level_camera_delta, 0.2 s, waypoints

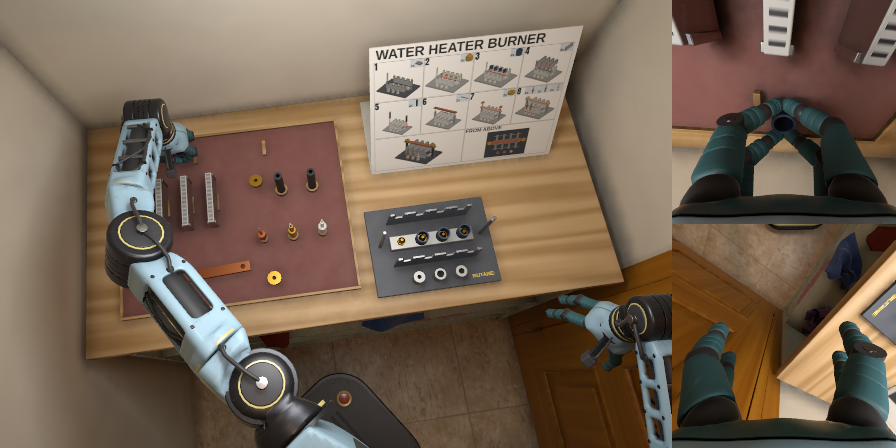R 462 942 89, 0 100 0, -68 0 73, 112, tips 19 -66 131, 19 66 131, -19 66 131, -19 -66 131. L -357 1045 503, -3 99 16, -98 0 -22, 0, tips 19 5 131, 19 -8 131, -19 -7 131, -19 7 131. Base. Camera 1077, 0 95 30, 100 0 0

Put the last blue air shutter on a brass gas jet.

R500500500500500500500 L508453497500503500500t500496498i500508497m500507497r500494497 B500500500
